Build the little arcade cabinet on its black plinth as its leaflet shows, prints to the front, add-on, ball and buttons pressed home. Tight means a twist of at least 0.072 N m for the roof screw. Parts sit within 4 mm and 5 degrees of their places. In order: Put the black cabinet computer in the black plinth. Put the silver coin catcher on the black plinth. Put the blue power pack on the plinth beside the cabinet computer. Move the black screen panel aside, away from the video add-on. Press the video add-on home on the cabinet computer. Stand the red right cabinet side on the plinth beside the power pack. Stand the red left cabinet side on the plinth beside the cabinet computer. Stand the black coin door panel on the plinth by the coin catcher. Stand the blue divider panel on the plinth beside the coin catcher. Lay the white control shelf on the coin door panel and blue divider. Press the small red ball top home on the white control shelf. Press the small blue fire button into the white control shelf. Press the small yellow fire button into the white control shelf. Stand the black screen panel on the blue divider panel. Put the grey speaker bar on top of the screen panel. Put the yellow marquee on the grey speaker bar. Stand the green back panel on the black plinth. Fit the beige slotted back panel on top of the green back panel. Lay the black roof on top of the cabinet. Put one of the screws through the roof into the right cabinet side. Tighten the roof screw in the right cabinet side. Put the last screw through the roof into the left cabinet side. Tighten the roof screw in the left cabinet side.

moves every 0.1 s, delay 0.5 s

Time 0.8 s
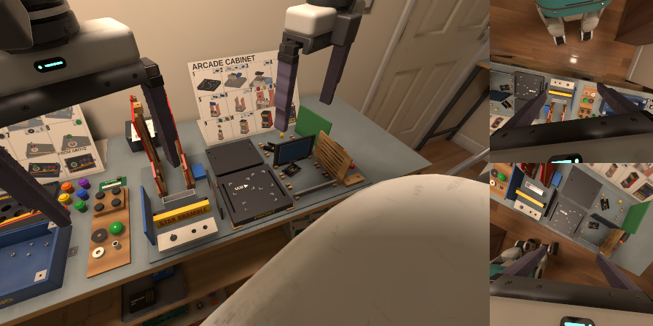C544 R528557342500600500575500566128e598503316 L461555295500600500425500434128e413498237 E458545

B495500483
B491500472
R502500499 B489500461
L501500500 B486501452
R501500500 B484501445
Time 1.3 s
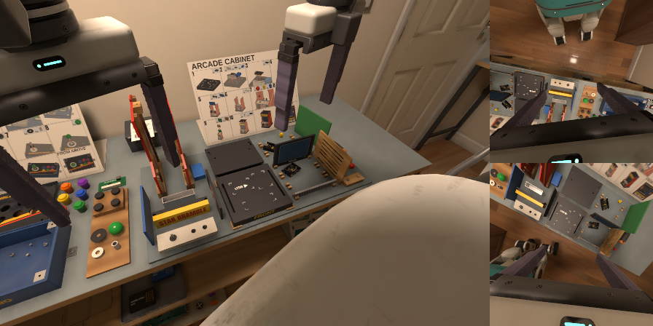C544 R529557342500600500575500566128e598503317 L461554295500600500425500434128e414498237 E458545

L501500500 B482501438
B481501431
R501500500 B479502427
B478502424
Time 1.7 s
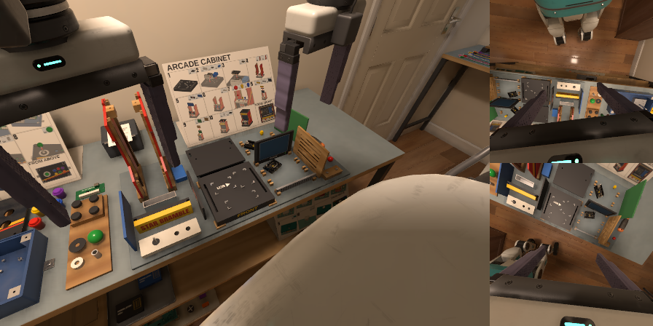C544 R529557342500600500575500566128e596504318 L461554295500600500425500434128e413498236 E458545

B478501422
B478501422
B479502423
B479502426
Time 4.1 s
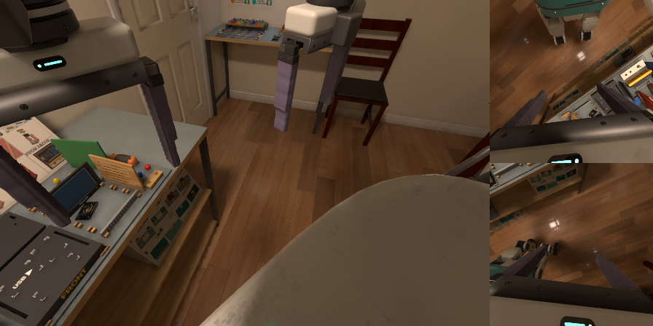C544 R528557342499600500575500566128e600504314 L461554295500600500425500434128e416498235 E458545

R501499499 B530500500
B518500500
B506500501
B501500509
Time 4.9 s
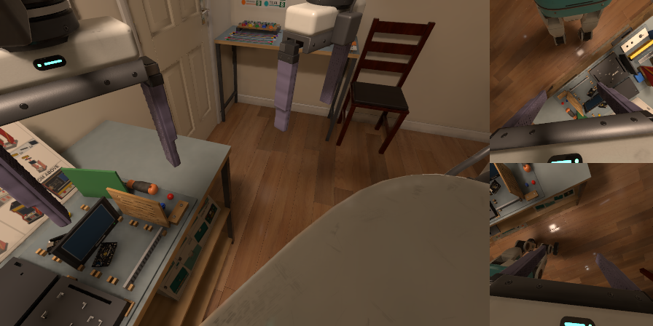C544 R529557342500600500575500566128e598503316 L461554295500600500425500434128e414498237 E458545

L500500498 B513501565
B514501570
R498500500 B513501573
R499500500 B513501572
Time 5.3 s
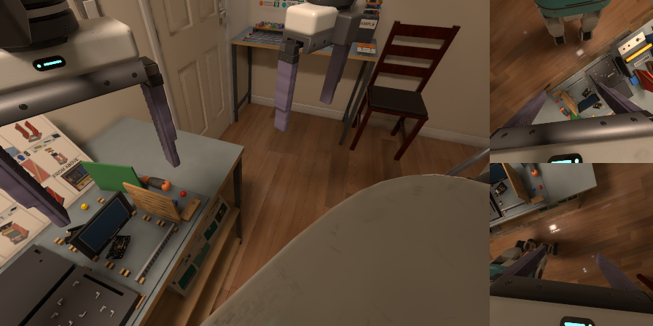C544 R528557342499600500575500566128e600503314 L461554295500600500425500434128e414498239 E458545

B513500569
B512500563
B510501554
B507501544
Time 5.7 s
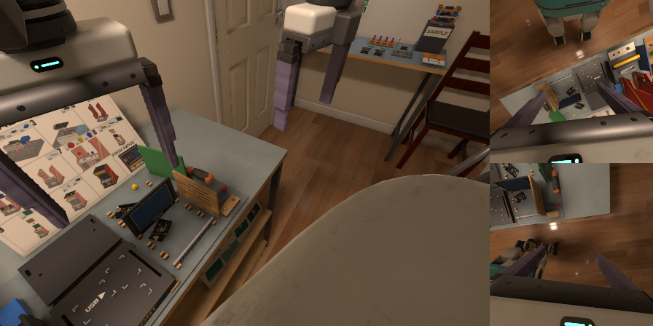C544 R528557342500600500575500566128e601503313 L461554294500600500425500433128e414498239 E458545

B505500532
R502500499 B503500518
L502500501
R502500500
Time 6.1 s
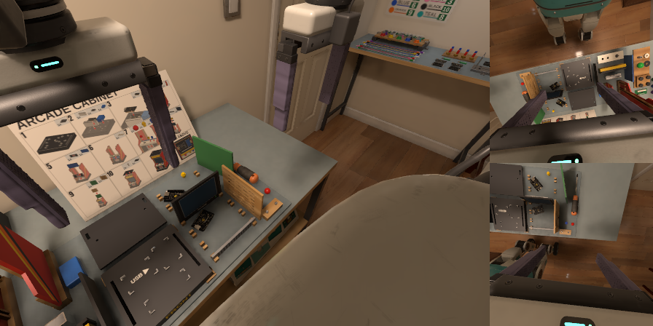C544 R528557342500600500575500566128e600503314 L461554294500600500425500434128e414498239 E458545

hold
hold
hold
E506501
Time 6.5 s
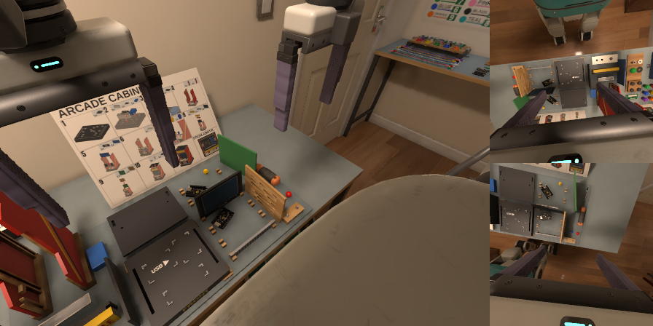C544 R528557342500600500575500566128e598503316 L461554294500600500425500434128e413499237 E458545

E527507
E558516
E588524
E604528
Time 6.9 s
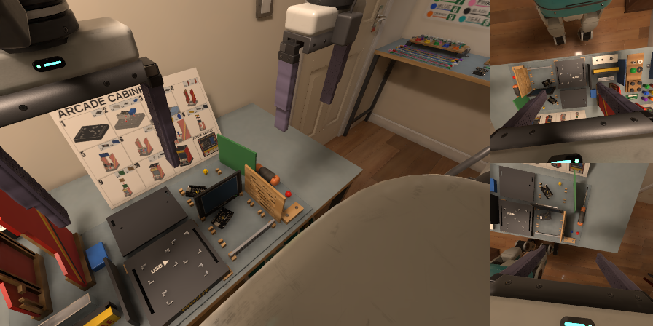C544 R529557342500600500575500566128e598503316 L461554294500600500425500434128e413498237 E458545

E600527
E576520
hold
hold
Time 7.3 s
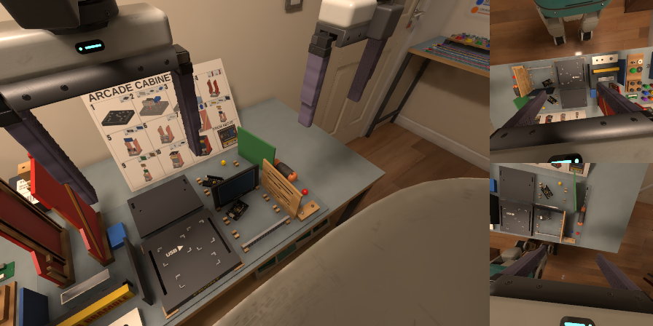C547 R545556337500600500584500555128e610503302 L471554300500600500416500445128e416498251 E467547

hold
hold
hold
hold
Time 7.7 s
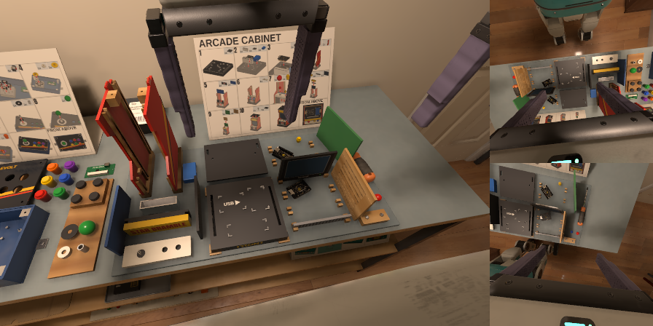C553 R583554313500600500598500518128e629501255 L501552307500600500402500482128e430496283 E490553

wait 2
R498500500500501501500
R496501499500502503500
R493502499499503506500e502504498
R489503498499505508500e502504497
R485503498499507510500e503506496
R481502498498508513500e504508496
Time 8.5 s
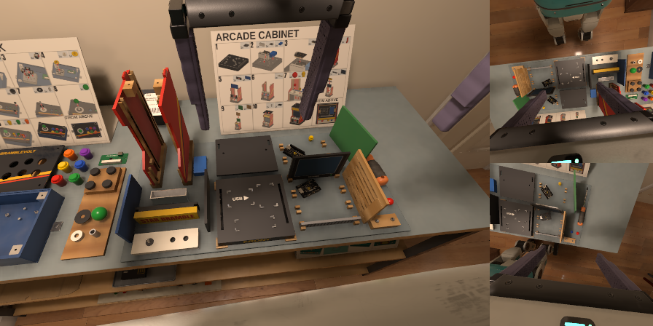C553 R586554310500600500599500514128e630500250 L504551307500600500401500486128e432495286 E492554

R478501499497510516500e505511496
R475499499496512518500e505512496
R471496499494513520500e505514498
R468492501493514522500e505515498
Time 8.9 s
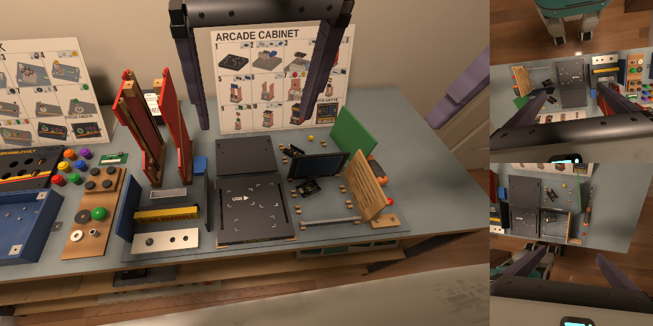C553 R582555309490599499599510507128e631502249 L504551307500600500401500486128e432495286 E492554

R466488502492515524500e506518496
R464482504490516526500e506520497
R463476507487517528500e505522501
R464470510484517530500e504522503
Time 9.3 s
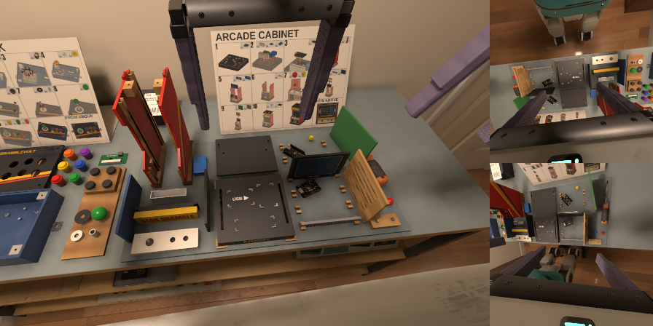C553 R572555308465594498593534490128e633506247 L504551307500600500401500486128e432495286 E492554

R467464512481516531500e504524503
R470459516478516532500e503526506
R474455520474515533500e502525508
R479452524471513534500e500523511
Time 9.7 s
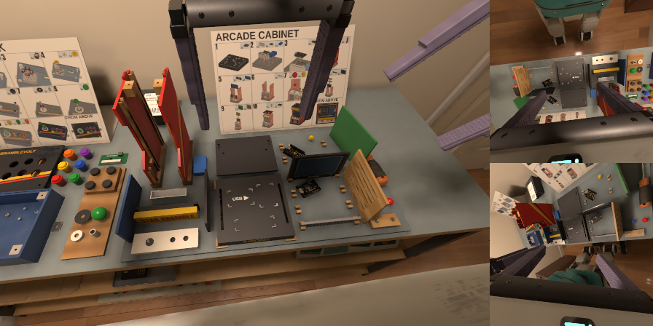C553 R557548310432574498569562463128e635514246 L504551307500600500401500486128e432495286 E492554

R485452529468511534500e499523513
R490454534464509534500e497523517
R493459538461506534500e495519520
R494466543458503533500e493516522
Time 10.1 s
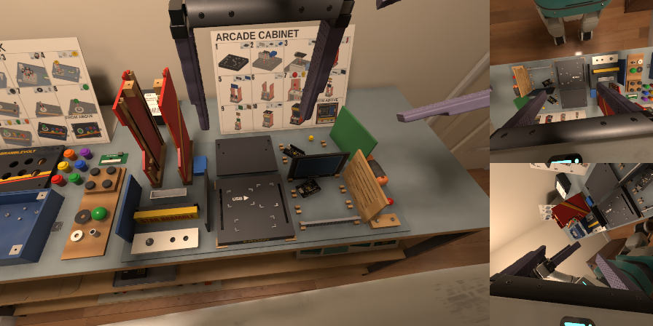C553 R542532316406534502523567429128e637524248 L504551307500600500401500486128e432495286 E492554

R493475547455500531500e491513525
R490486550452497528500e489510527
R484497551450494526500e487507529
R477509551448493524500e485503530
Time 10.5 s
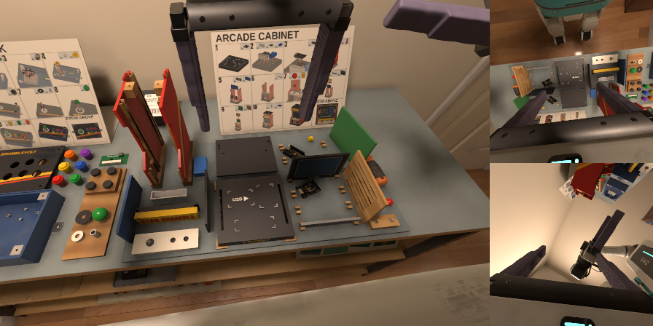C553 R536512329402486512485522404128e636535254 L504552307500600500401500486128e432496286 E492554

R469522548447492520500e483499531
R461533542446491517500e482495530
R455544534445492513500e480490530
R452554525445493509500e480484528
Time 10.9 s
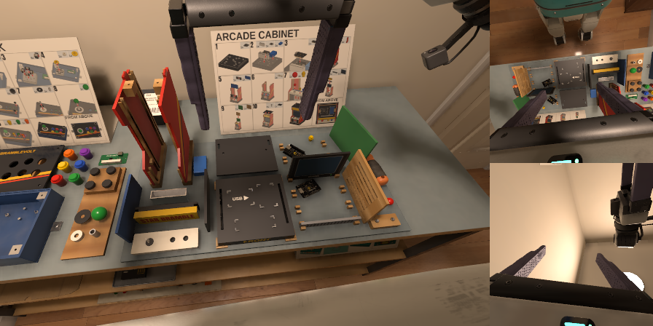C553 R532502350414459530495448415128e631541265 L504551307500600500401500486128e432495286 E492554

R453560516446495505500
R460555509450498500500
R473541507458502496500e479463519
R486523508467505494500e482461513
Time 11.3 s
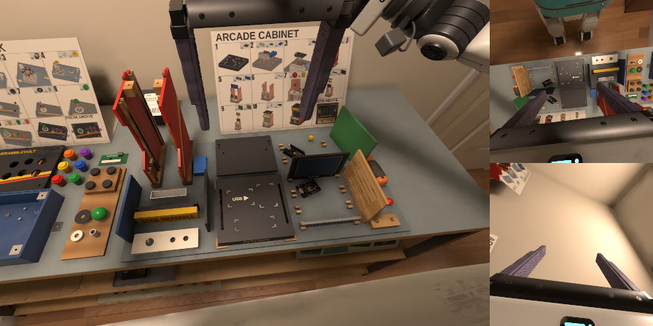C553 R517513369420468550525405481128e624541279 L504552307500600500401500486128e432496286 E492554

R495509508474507492500e483460508
R502502507477509491500e482458505
R508504506475513490500e480457502
R514508504472517489500e477459501
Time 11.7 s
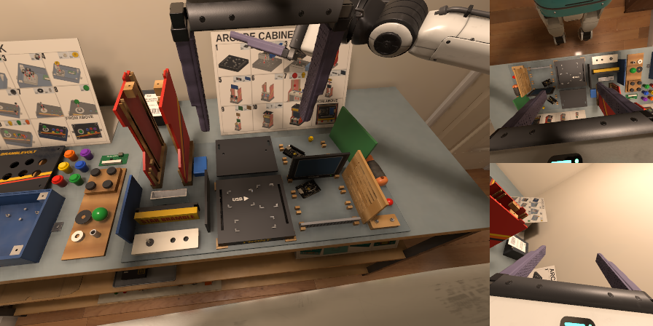C553 R498537376417507556530421554128e614532291 L504552307500600500401500486128e432495286 E492554

R521510501473521488500e475462500
R526508498475524488500e475465498
R529503495478526489500e474468497
R531498491481527489500e475471495
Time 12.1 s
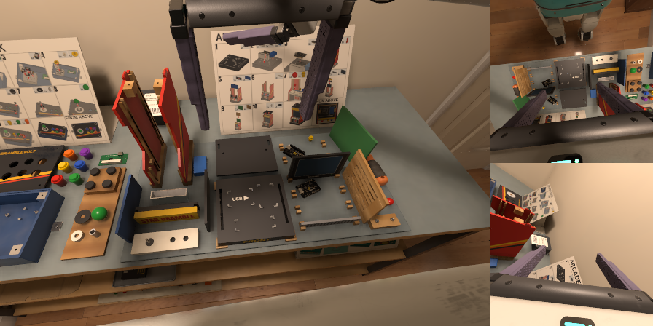C553 R496541379427539556531446578128e606515295 L504551307500600500401500486128e432495286 E492554

R533493488484528489500e475473494
R533488485486528490500e476475493
R532484482488528491500
R531483480490528492500
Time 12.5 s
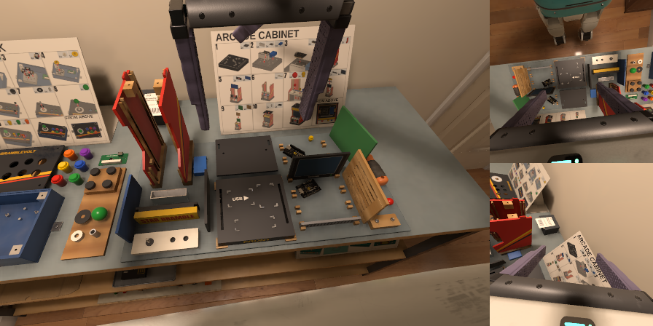C553 R506545379455571554551472581128e596498295 L504551307500600500401500486128e432495286 E492554

R527485478491526493500
R524492478490523496500e489497501
R520504481487519500500e499511510
R516517486486514503500e506520516
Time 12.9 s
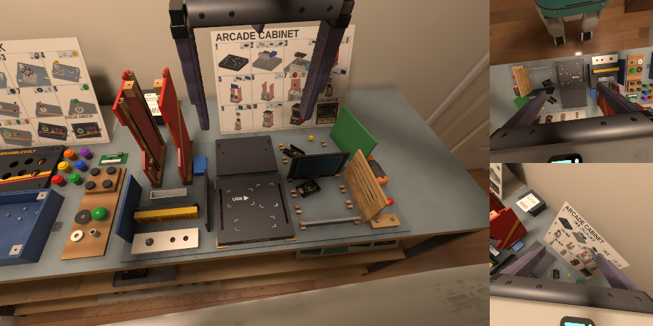C553 R520540373488588547578479559128e586486292 L504551307500600500401500486128e432495286 E492554

R512522492488509504500e510523515
R510520494490506505500e511524513
R509518495491505505500e511522511
R510516496492504504500e509519509
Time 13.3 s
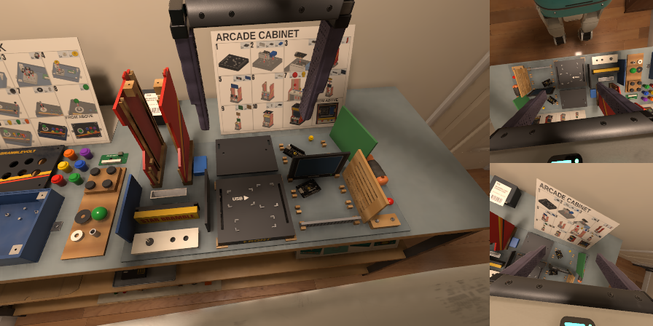C553 R532535363510594533594480529128e580480290 L504551307500600500401500486128e433495287 E492554

R509514496493504504500e508517507
R508512496494504503500e507515505
R507510496495503502500e506512504
R506508497496502502500e505509503
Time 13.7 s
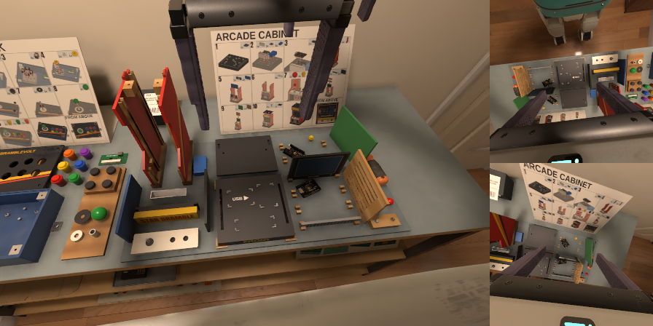C553 R537543359507599515598491518128e583490296 L504551307500600500401500486128e432495286 E492554

R505506498497502502500e504506502
R503503499498502501500e502505502
hold
R500501500
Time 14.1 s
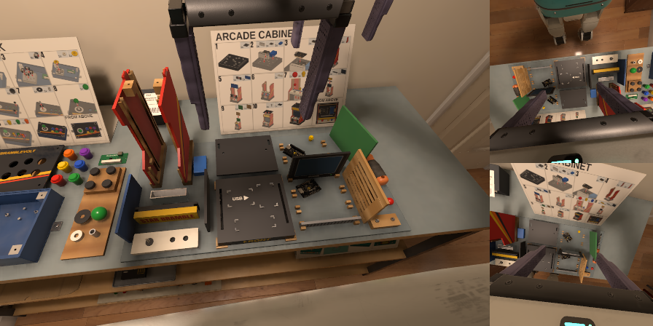C553 R541549358502600504599497513128e587497299 L504551307500600500401500486128e432495286 E492554

hold
hold
hold
hold
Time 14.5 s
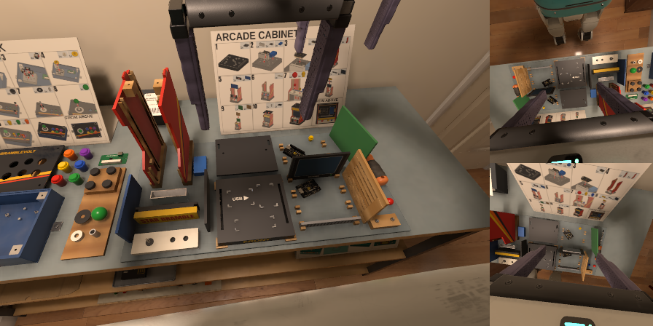C553 R542552357500600500599500510128e589501300 L504551307500600500401500486128e432495286 E492554

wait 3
R499521499500491500500 L483505501500486500500
R498542498500482500500 L467510501500472500500
R497551498499480500500 L460511502500467500500
R497550498500480500460e507520504 L461511502500466500500
R498550498500480500460e506519503 L461511502500466500500
R497549498500480501460e504519504 L461511502499467500500
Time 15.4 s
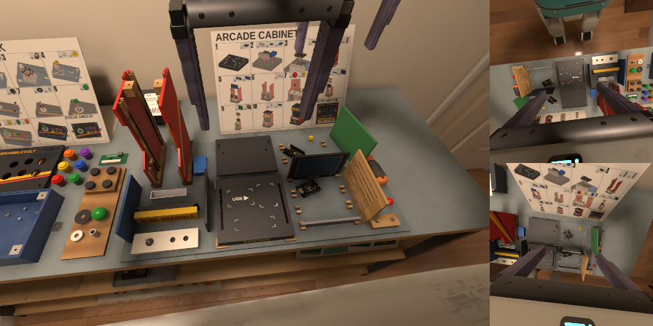C553 R542552357500600501599500512128e589501300 L503552307500600500401500484128e432495286 E492554

R497549499500480500500 L461511502499467500500
R498549498500480500460 L461511502500467501500e470501483
R498549498500480501460 L461511502500467501500e472500481
R498548498500481501473 L462510501500468500500e473502481
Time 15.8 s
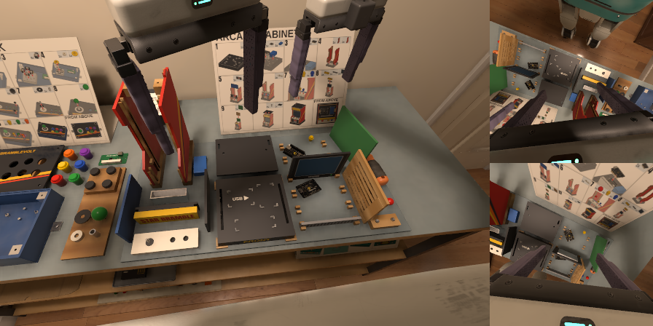C553 R541575356500600500591500542128e593510302 L486557308500600501422501437128e417496283 E492554

R499545499501488500500 L466509501499471500500e476504483
R499542500 L471508501499476500500
R500536500 L479506501500483501500
R500530500 L487504501500489501500
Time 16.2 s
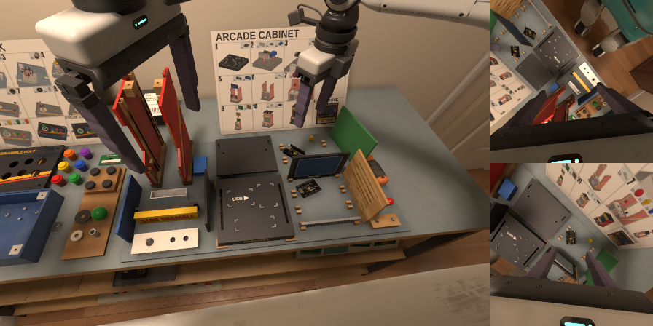C553 R540597355500600499574500567063e594519304 L468562309500600500463500407128e403497276 E492554

R500521500 L494502501500495501500
R500514500500500500500
R500506500 L500500500500500500500
hold
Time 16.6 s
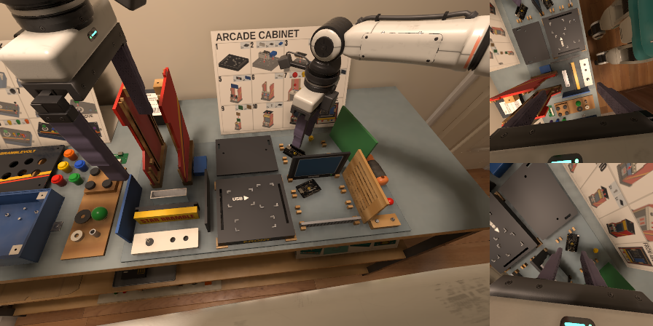C553 R540616355500600500563500578046e593528305 L454566309501600500503500400128e392498268 E492554

hold
hold
R500511501
R500520501
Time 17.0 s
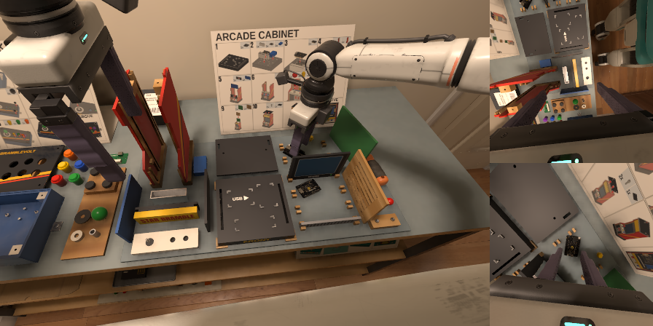C553 R539625355500600500563500578046e592534306 L452566310500600500510500401128e390499267 E492554

R500518501 L500500500
R500510501e497501501
hold
hold
hold
